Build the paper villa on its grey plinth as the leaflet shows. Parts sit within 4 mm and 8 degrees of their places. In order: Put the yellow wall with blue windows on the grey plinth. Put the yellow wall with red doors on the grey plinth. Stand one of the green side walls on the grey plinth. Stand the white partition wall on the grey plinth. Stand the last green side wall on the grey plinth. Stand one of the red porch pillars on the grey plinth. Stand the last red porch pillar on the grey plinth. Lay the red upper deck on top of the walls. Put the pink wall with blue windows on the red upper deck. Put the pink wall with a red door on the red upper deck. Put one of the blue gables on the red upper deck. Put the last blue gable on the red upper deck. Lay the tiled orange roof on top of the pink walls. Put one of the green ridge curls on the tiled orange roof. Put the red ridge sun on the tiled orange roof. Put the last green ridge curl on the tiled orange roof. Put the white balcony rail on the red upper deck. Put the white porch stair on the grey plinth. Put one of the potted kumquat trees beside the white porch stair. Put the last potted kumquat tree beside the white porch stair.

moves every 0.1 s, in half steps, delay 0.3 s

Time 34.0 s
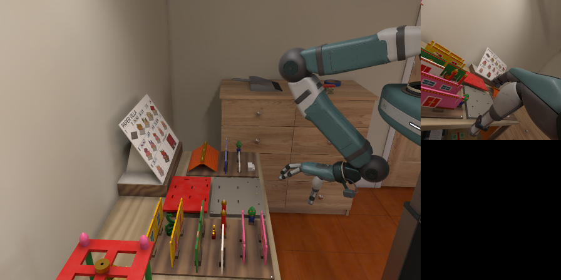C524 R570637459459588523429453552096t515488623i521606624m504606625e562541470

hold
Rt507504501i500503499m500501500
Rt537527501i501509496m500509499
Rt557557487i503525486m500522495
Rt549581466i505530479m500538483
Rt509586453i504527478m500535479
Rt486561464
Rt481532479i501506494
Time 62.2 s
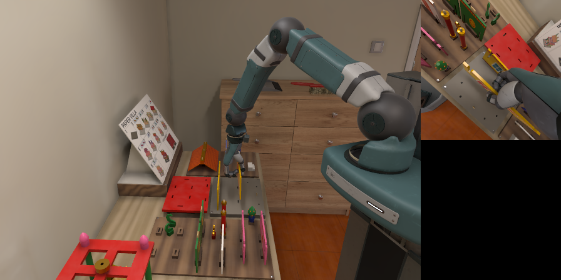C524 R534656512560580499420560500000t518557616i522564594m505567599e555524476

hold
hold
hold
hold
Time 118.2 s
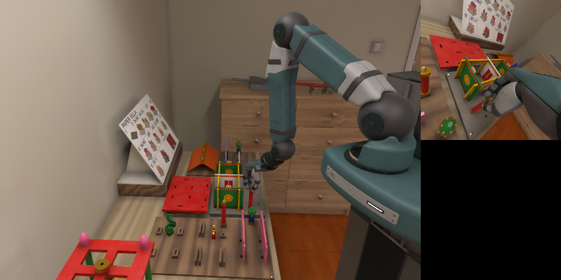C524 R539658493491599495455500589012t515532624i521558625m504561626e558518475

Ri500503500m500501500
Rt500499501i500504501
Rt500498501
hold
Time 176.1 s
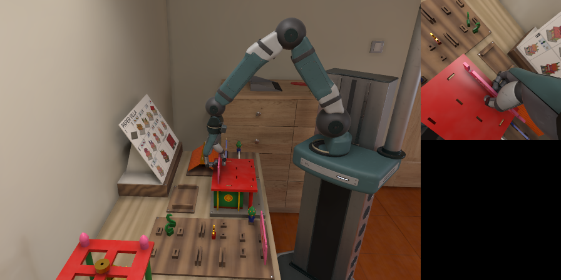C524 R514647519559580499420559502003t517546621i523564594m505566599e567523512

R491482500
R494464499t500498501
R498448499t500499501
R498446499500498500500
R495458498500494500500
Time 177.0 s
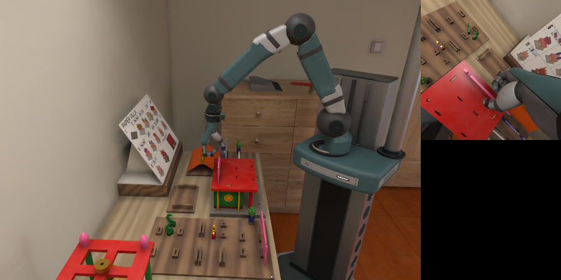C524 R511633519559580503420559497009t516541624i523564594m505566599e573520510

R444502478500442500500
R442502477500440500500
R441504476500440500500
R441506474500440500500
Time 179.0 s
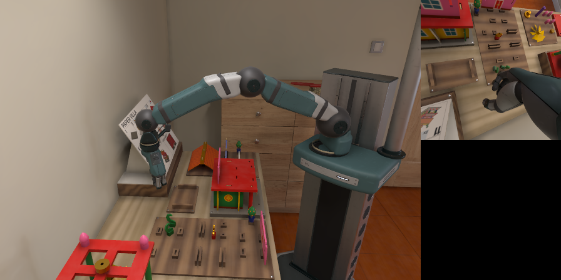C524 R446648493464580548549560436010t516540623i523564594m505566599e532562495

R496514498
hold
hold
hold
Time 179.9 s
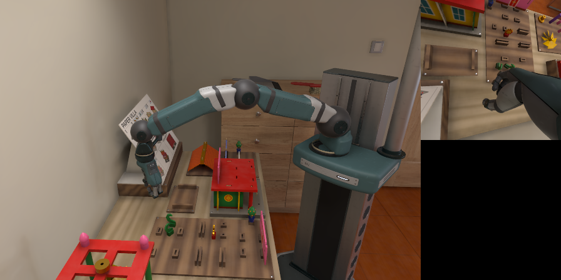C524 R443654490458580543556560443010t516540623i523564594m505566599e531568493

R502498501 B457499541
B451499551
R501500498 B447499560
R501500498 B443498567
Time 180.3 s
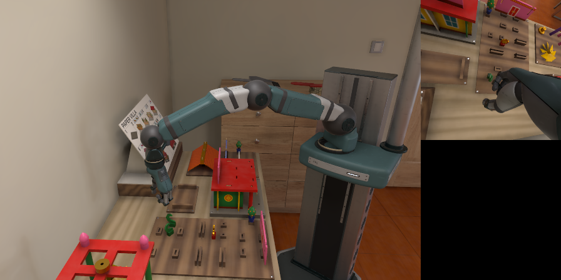C524 R457654477453580537563560451010t516540623i523564594m505566599e545568492

B441498571
B440498573
R500500500 B441498573
B444498572
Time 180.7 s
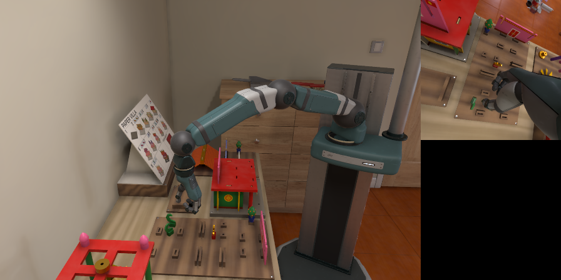C524 R483654463446580527571560464010t516540623i523564594m505566599e567568496

B447498569
B452498564
B459499555
R497502499 B466499545
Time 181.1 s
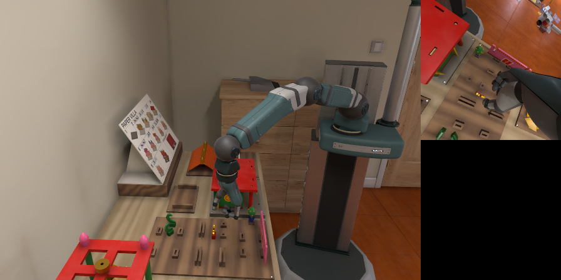C524 R514654454442580515577560481010t516540623i523564594m505566599e589568504

B474500534
R498502501 B483500523
B493500512
R497502499 B506500505
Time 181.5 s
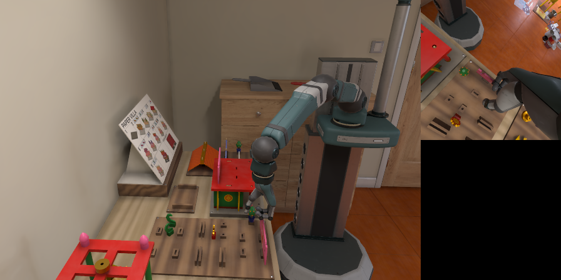C524 R536654451440580506580560493010t516540623i523564594m505566599e601568511

B519500502
B526500502
B522500502
hold
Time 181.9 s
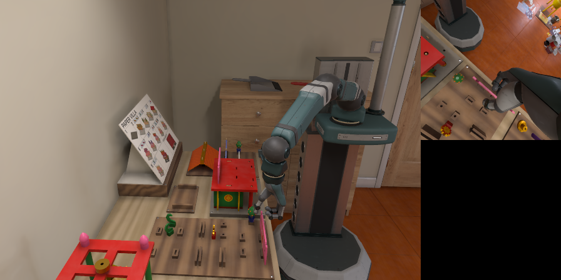C524 R539654450440580504580560495010t516540623i523564594m505566599e602568509

hold
hold
hold
hold
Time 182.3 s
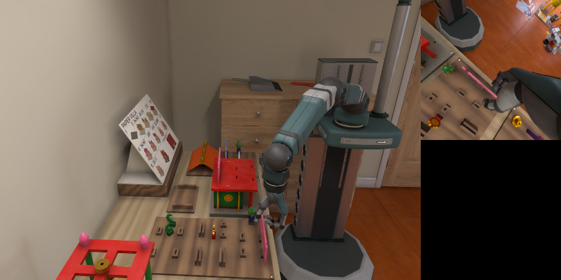C524 R540654442440580504580560495010t516540623i523564594m505566599e602568503

hold
hold
E489500
E464500
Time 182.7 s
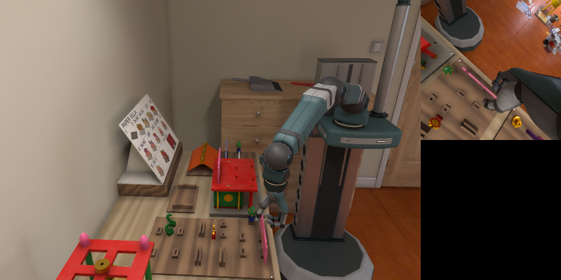C524 R540654442440580504580560495010t516540623i523564594m505566599e602568503

E430500
E398500
E376500
R502500499 E368500
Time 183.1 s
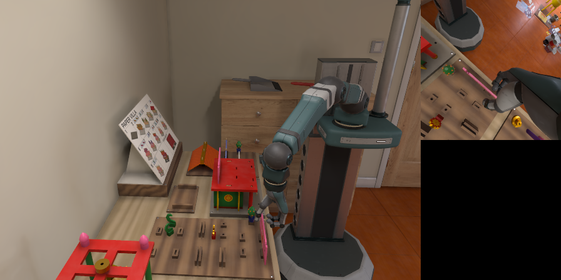C524 R540654443440580504580560495010t516540623i523564594m505566599e602568503

E375500
E397500
E430500
hold
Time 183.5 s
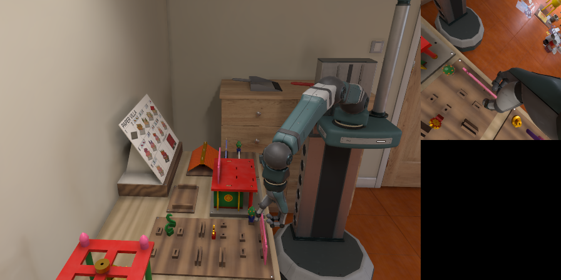C524 R540654442440580504580560495010t516540623i523564594m505566599e602568503

hold
hold
hold
hold
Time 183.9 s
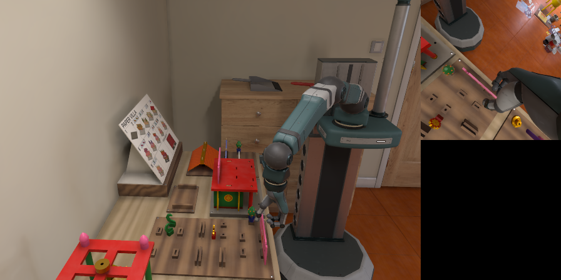C524 R540654442440580504580560495010t516540623i523564594m505566599e602568503

hold
R500502502
R502510507
R505520512
R504532509
R501542502
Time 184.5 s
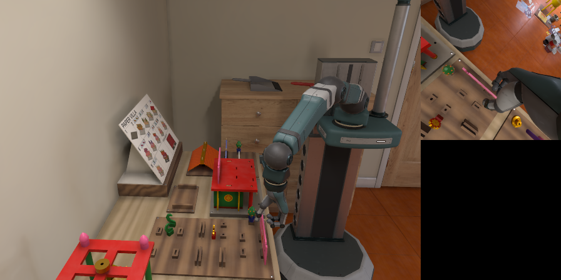C524 R540655443440580504580560495010t516540623i523564594m505566599e602568503

R500550500
R500550500
R500548500
R500542500
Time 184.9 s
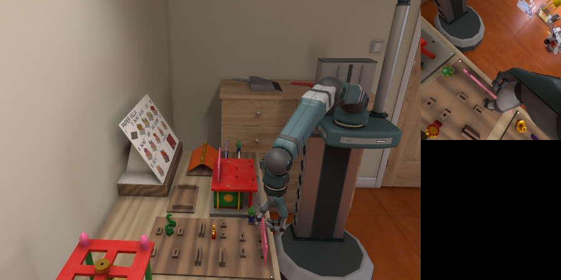C524 R540664444440580504580560495010t516540623i523564594m505566599e601571503

R498526500500496500500
R496508501500492500500
R494500500500492500500
R494500500500494500500
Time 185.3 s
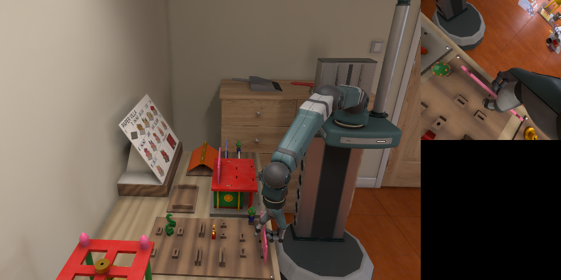C524 R540672444440580504580560495010t516540623i523564594m505566599e600576502

hold
hold
hold
Rt500486501
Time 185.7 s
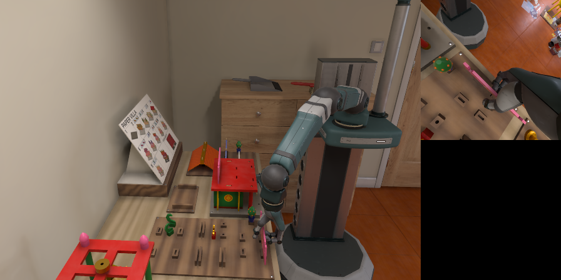C524 R539672444440580501580560500010t516540623i523564594m505566599e600577502

Rt499495501
Rt503519493
Rt504528491
Rt504522491
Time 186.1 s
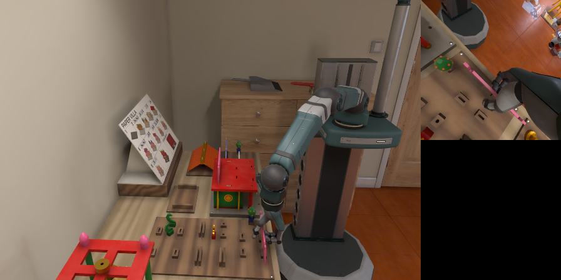C524 R539672444440580501580560499016t516534624i523564594m505566599e600577502

Rt502512494
Rt502509494
Rt501509494
Rt501509494
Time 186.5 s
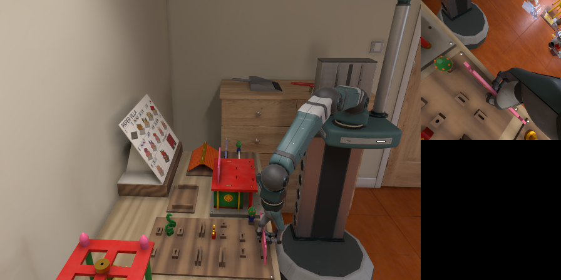C524 R539672444440580501580560500000t519556617i523564594m505567599e600577502

Rt502510494
R500500500
hold
R500498500
R500490500
R500478500
R500462502
R499450506
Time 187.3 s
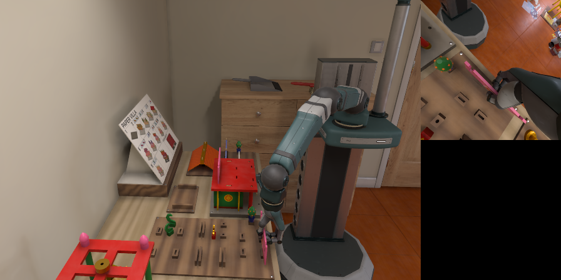C524 R539672444440580501580560499000t519558616i523565594m505567599e600576502

R494432517
R488422532500498500500
R481420551
R477426566
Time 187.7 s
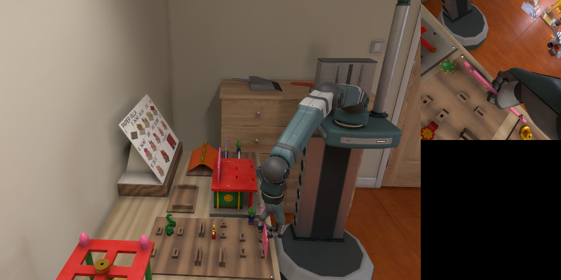C524 R539663445440580501580560500000t519558616i523565594m505567599e601569504

R474436578500500500500
R473444584
R472454588
R475462593
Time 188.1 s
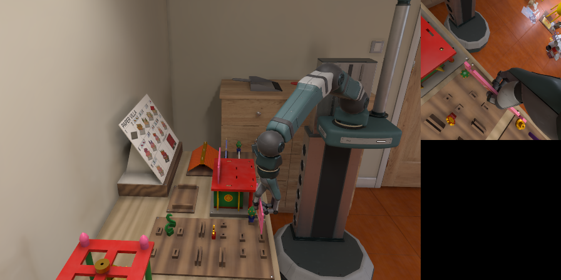C524 R534646457440580500580560500000t519558616i523565594m505567599e601553514

R476468597
R477474599500500500500
R479482600
R483488601
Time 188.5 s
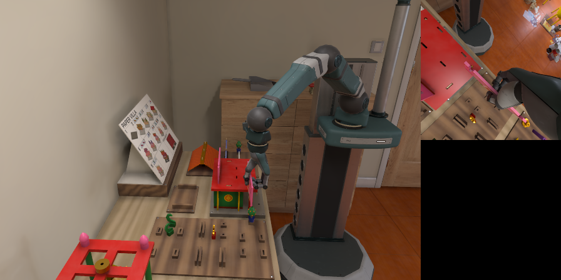C524 R529637477439580499580561500000t519558616i523565594m505567599e602542526

R485496601500502500500
R486506597
R490520582
R495530563
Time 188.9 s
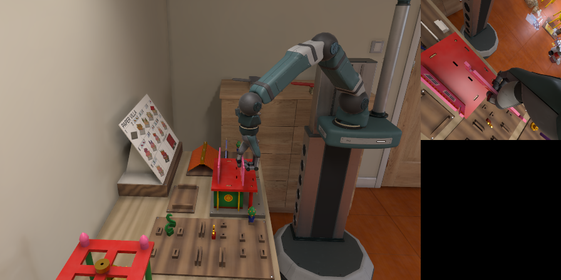C524 R524633499439579499579561500000t519558616i523565594m505567599e602534537

R497530536
R498524516
R501514504
hold
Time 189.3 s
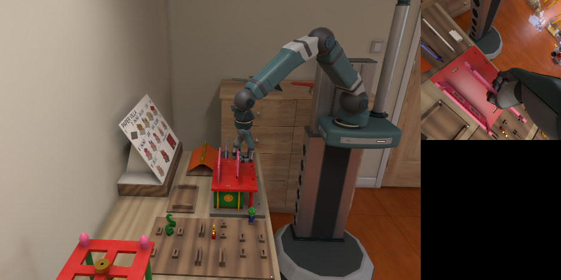C524 R522638515439579500579561500000t519558616i523565594m505567599e601533542

R500500500
hold
R500502500500502500500
R500508500
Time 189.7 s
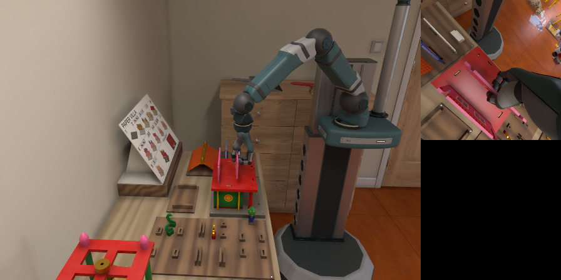C524 R522640516439579500579561500000t519558616i523565594m505567599e600534542

R500514500500504500500
R500518500
R502518500500502500500
R502514500
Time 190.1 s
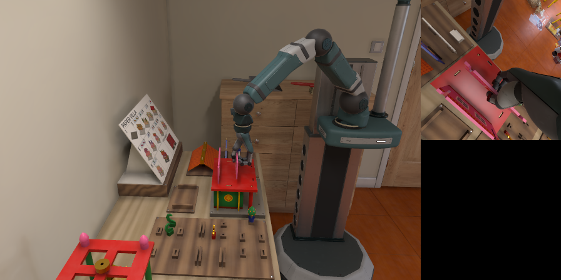C524 R522642516439579501579561498000t519558616i523565594m505567599e600535542

R500510500
hold
hold
R500500500
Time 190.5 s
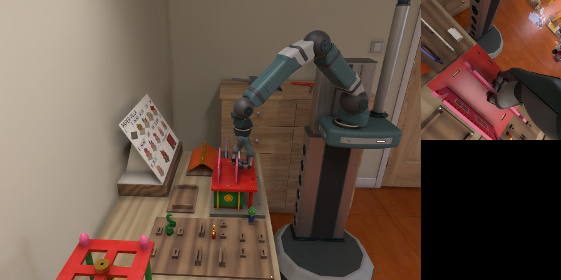C524 R522645517439579501579561497000t519558616i523564593m505567598e599536542

R500496500
R498492500
R498490500
R500494500
hold
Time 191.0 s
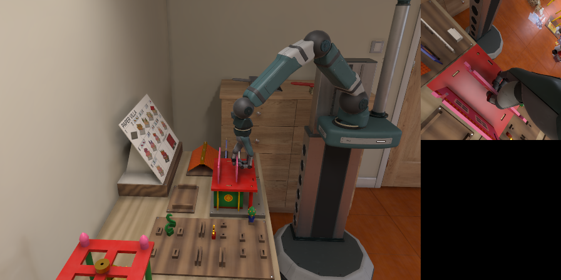C524 R522644516439579501579561498000t519558616i523565594m505567598e599535542

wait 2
R502502500
R502506500
R500508500
R500508500
R500508500
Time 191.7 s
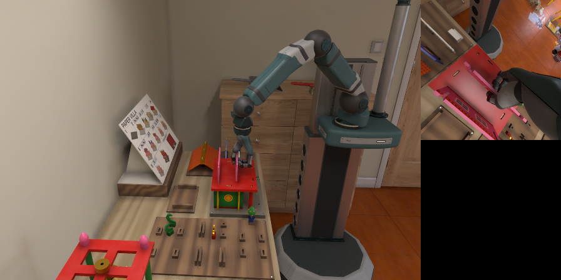C524 R523644517439579501579561498000t519558616i523565594m505567598e599535542

hold
hold
R500502500
R500496500
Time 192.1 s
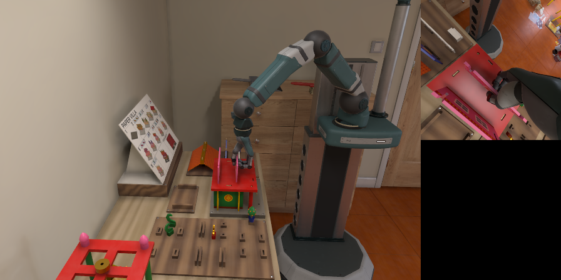C524 R523645517439579501579561497000t519558616i523564593m505567598e599536542

R500492500
R500490500
hold
hold
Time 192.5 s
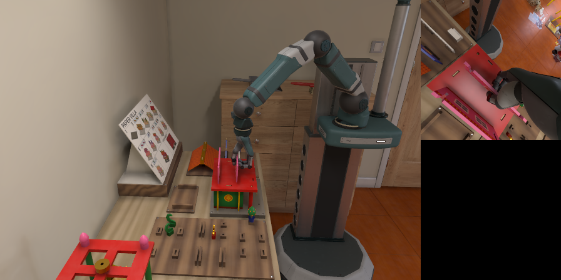C524 R523644517439579501579561498000t519558616i523565594m505567598e599535542

hold
R498502501500502498500
R498504501501502496500
R498506500
R500508500
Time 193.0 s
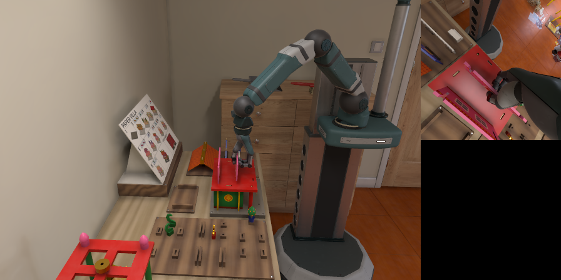C524 R522643517439580502580561497000t519558616i523565594m505567598e599535542

R500510500
R500508500
R500508500
hold
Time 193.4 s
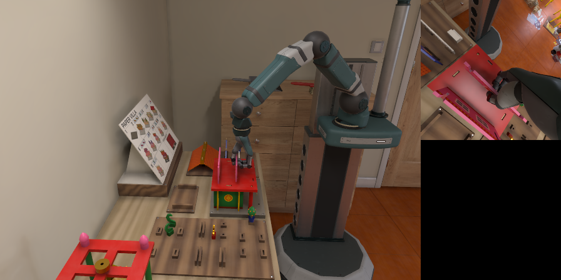C524 R522645517440580502580560497000t519558616i523564593m505567598e598536541

hold
R500502500
R500498500
R500494500
R500492500
R500494500
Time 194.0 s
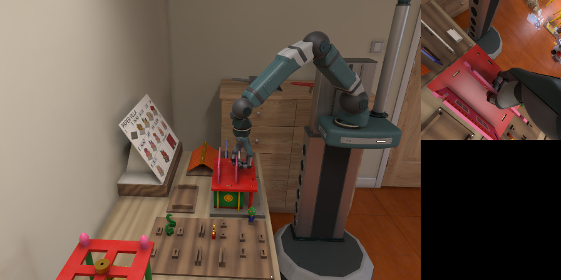C524 R522645517441580503580560497000t519558616i523564593m505567598e598536541

hold
hold
R504500499
R507500498
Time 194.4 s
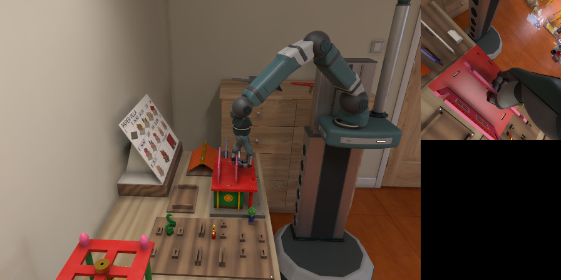C524 R522644517440580502580560497000t519558616i523564593m505567598e598536542

R505504497
R502508499
R500510500
R500508500
hold
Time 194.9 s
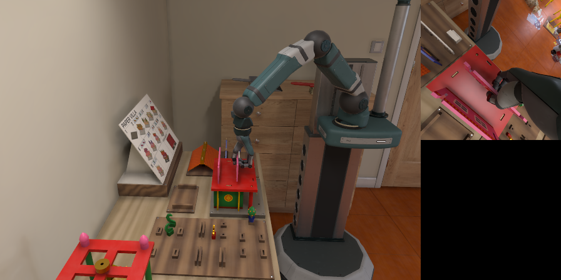C524 R523644516440580502580560497000t519558616i523564593m505567598e599536541

hold
hold
R500506502t500499500
R500510502
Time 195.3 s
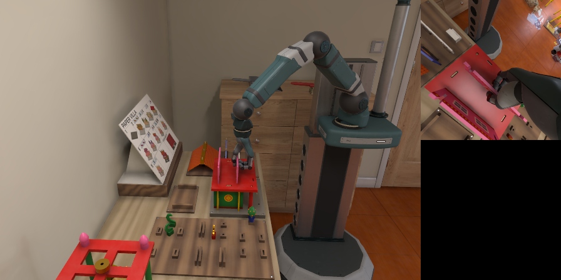C524 R523646516440580502580560497000t519558616i523564593m505567598e598536541

Rt500499500
R500502500
hold
hold
Rt500496502
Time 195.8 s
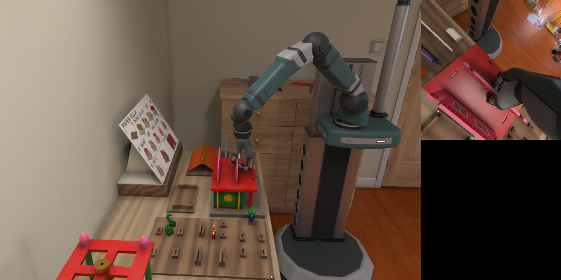C524 R523647516440580502580560497000t518555617i523564594m505566599e598537541

hold
Rt500496502
Rt500496502
Rt499496502
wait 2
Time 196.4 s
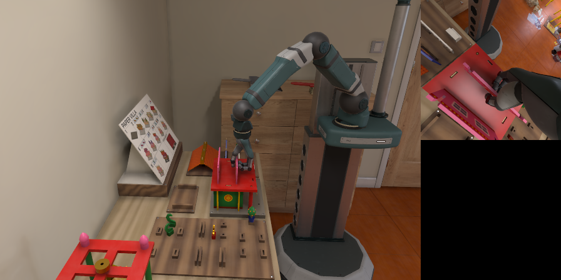C524 R523647516440580502580560497000t518551619i523564594m505566599e597537541

Rt500499500
Rt500499500
Rt500499500
Rt500499500
Rt500499500
R500498500t498495503
R504492499
R508480500
R506460500t499498501
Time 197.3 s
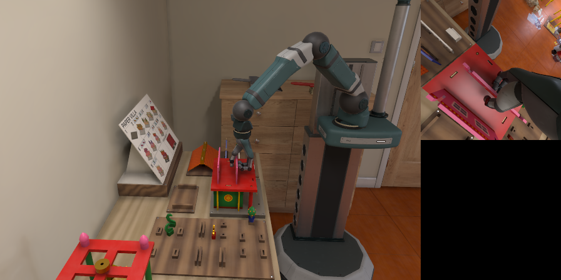C524 R523647516440580502580560497006t517544622i523564594m505566599e598537541

R502442500
R499434504500506500500
R498436508500516500500t500499500
R498448518500530500500
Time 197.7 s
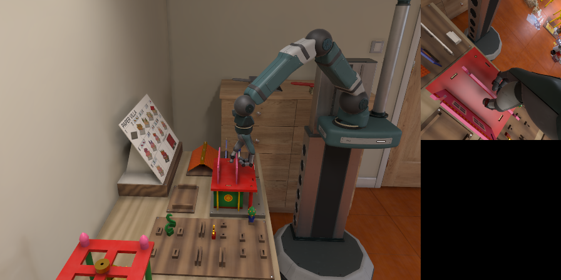C524 R524639516440580502580560497009t515541624i523564594m505566599e601533542

R496462526500542500500
R494474532500552500500
R493480535500558500500
R493486537500562500500
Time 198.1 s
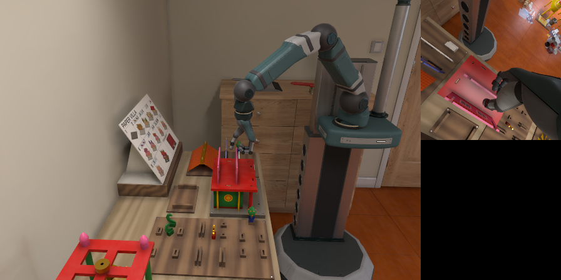C524 R524627520442580515578560481009t515540624i523564594m505566599e605530545

R493490537500562500500
R493494537500562500500
R493496535500562500500
R493498537500562500500
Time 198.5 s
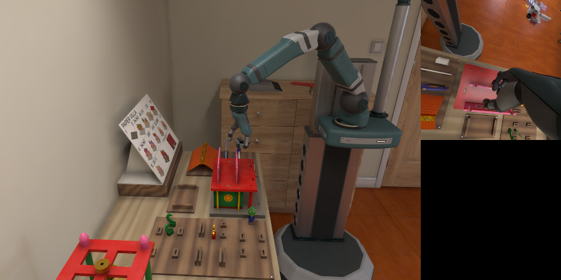C524 R523624529454580539561560449010t515540624i523564594m505566599e604530548

R493500537500562500500
R493502537500562500500
R495504538500562500500
R494506540500560500500
